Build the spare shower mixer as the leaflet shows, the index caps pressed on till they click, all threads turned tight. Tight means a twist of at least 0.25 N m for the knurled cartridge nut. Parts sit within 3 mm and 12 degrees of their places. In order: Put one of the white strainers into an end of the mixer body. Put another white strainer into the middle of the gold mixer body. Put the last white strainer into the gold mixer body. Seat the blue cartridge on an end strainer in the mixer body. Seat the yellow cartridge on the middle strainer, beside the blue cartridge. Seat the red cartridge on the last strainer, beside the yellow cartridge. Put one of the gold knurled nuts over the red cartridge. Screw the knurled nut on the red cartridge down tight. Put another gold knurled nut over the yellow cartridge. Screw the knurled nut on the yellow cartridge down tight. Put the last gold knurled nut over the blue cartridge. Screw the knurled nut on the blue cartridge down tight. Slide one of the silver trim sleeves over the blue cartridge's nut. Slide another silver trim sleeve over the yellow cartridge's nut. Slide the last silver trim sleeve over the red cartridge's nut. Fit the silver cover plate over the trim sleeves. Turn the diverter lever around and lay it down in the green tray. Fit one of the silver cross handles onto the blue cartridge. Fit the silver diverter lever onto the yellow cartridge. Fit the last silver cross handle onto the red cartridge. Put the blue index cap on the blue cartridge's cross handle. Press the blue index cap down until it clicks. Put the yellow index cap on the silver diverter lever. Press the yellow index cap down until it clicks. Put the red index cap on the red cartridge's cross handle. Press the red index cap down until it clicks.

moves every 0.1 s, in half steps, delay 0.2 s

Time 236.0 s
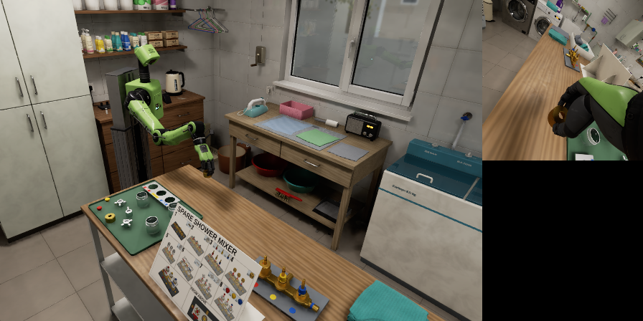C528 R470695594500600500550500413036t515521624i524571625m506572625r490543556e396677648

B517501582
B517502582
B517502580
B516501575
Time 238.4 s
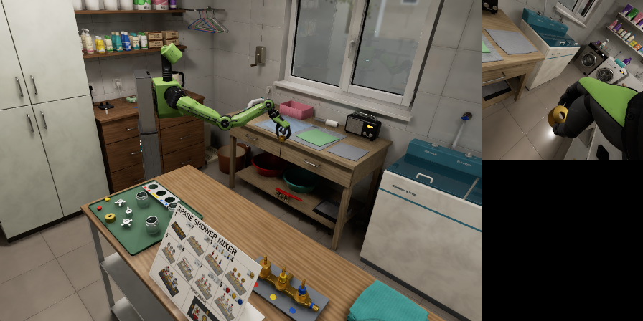C528 R571695705500600500590500457036t515521624i524571625m506572625r490543556e481677712

R500500500 B543498461
Rt502517496i500493499m499492498 B546498457
B550497456
R500500498 B553497453
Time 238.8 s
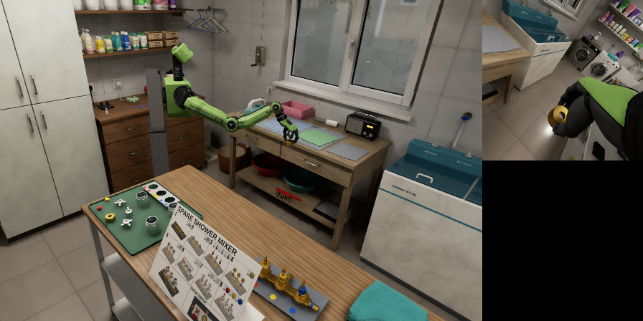C528 R581695690500600500585500448036t515521624i524571625m506572625r490543556e491677707

R500500498500502500500 B556496452
B559496451
R500500500500500500500 B562496451
R502500500 B563496450
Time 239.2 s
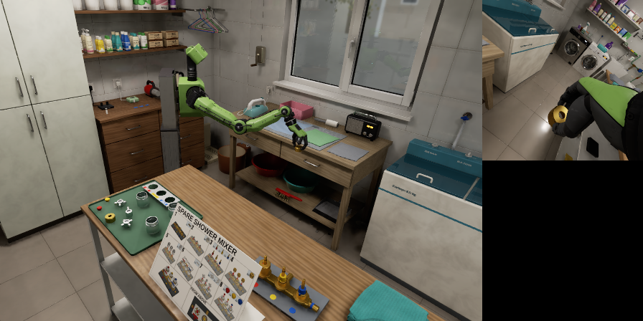C528 R591695669500600500577500436036t516522624i524572625m506572625r490543556e505677698

B565496449
B568496448
B570496447
R500500500 B572495445
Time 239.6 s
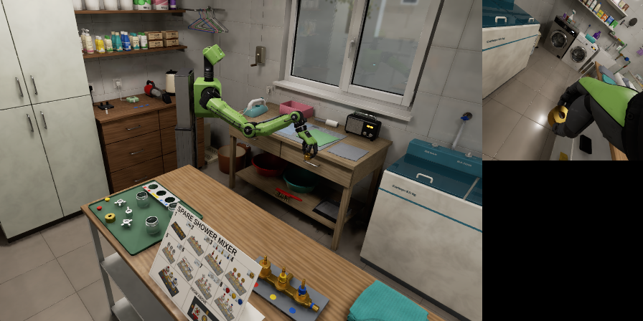C528 R601695643500600500566500425036t516522624i524572625m506572625r490543556e520677686

B573495444
B573495445
B575495443
B575495443
